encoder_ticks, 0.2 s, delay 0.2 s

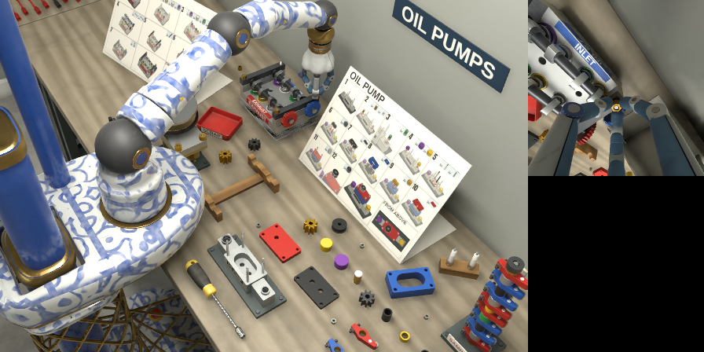R joints -18 67 -12 46 13 68 79, 678 146 117, 0 0 -100, 33 -94 0, 12, tips 0 -14 146, 12 7 147, -12 8 147. Torso joints 583. Base. Camera -187 -869 1236, 38 55 -74, 83 -56 1
1843,2813,1906,2576,2193,2817,2943,12,0,-14,146,12,7,147,-12,8,147,583,0,0,2048

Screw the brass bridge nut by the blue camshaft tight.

1876,2810,1994,2569,2102,2818,2470,18,0,-17,146,15,8,146,-14,9,146,583,0,0,2048
